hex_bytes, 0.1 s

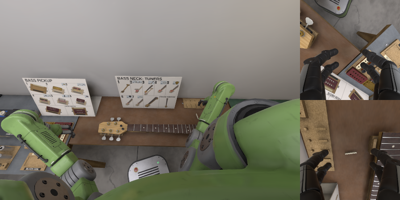R 387 699 355, 0 100 0, 0 0 -100, 100, tips 18 -58 147, 18 58 147, -18 58 147, -18 -57 147. L -492 646 157, 0 100 0, -78 0 -63, 55, tips 19 36 147, 18 -36 147, -18 -36 147, -18 35 147. Base. Head -16 57. Camera 786, 0 84 54, 100 0 0

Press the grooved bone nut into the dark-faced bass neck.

7F980180F80D7FF88351D80081F8008007D88008007DB800800829800800800800800800800900800800800800800800800800800800800800800800800800800
